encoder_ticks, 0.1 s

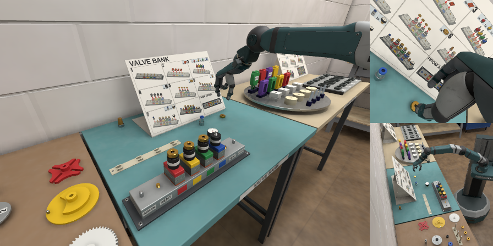R joints 67 50 40 53 0, 369 -685 122, 0 1 -100, 40 -92 -1, 21, tips 15 22 124, 15 72 125, 6 44 74. Torso joints 472. Base. Camera 659 -55 360, -17 -86 -47, -98 21 -2
2809,2620,2500,2657,2046,21,15,22,124,15,72,125,6,44,74,472,0,0,2048

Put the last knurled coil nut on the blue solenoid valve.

2832,2667,2490,2612,2045,21,15,21,124,15,72,125,6,44,75,472,0,0,2048
